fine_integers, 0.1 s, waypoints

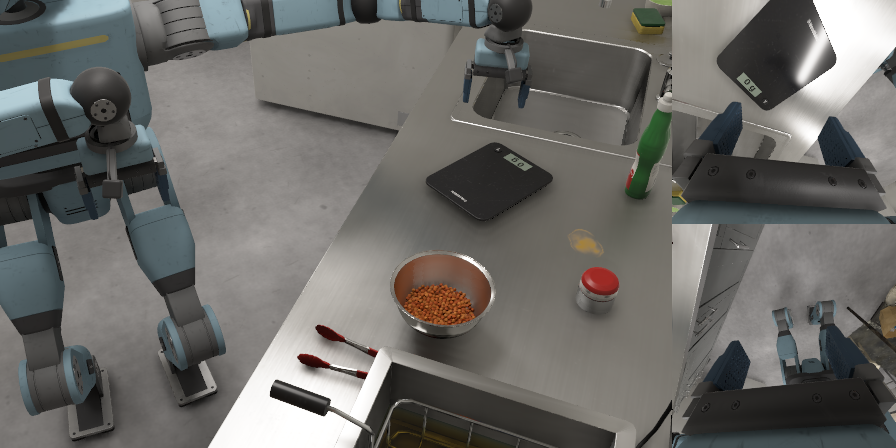R 503 90 261, 0 0 -100, 0 -100 0, 94. L 388 801 192, 3 -6 -100, -52 -85 3, 94. Camera 1401 62 956, -69 28 -67, 38 92 -1
50315,8963,26076,-31411,5,-1,9400,38802,80134,19151,29770,-8411,733,9400

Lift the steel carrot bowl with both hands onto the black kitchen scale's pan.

50329,8964,26067,-31415,7,5,9400,38602,84840,18193,28531,-11696,1102,9400
